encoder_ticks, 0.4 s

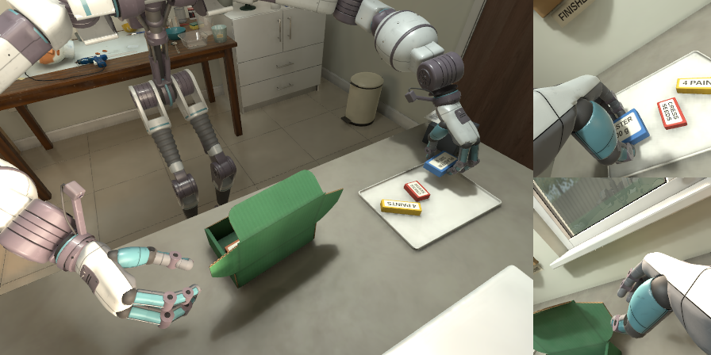R joints 67 65 -54 98 84 -18 55, 805 -292 948, 24 83 -51, 96 -27 1, 37, tips 21 29 153, 30 87 154, 6 86 155. L joints 90 59 -75 79 64 -46 23, 861 460 850, 0 0 -100, -100 5 0, 49, tips 21 -19 153, 29 -88 155, 5 -88 154. Torso joints 454. Base. Camera 1101 -300 1420, -61 39 -69, 58 82 -5
2814,2786,1439,3168,3006,1838,2671,37,21,29,153,30,87,154,6,86,155,3076,2714,1200,2950,2780,1521,2313,49,21,-19,153,29,-88,155,5,-88,154,454,0,0,2048

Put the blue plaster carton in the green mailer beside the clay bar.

2813,2785,1438,3166,3006,1839,2670,37,21,30,153,30,87,154,6,86,155,3106,2734,1195,3081,2722,1444,2432,34,22,-37,150,29,-77,152,6,-81,152,456,0,0,2048
